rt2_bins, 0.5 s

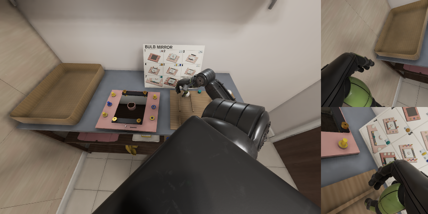R 318 -472 99, 0 1 -100, 99 -17 0, 24, tips 15 27 125, 23 66 125, 7 66 126, -10 41 66, -22 39 59. L 442 273 450, 0 0 -100, -100 0 0, 96, tips 15 12 123, 21 -106 124, 4 -106 125, -13 -107 122, -28 -104 102. Base. Head -44 55. Camera 73 -50 620, 41 -40 -82, -69 -72 0

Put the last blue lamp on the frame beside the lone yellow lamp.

0 44 79 128 128 128 128 191 128 128 128 128 128 128 128 128 128 128 128 128 128 128 128 127 128 128 128 128 128 0 128 128 128 128 128 128 128 128 128 128 128 128 128 128 128 128 128 128 128 128
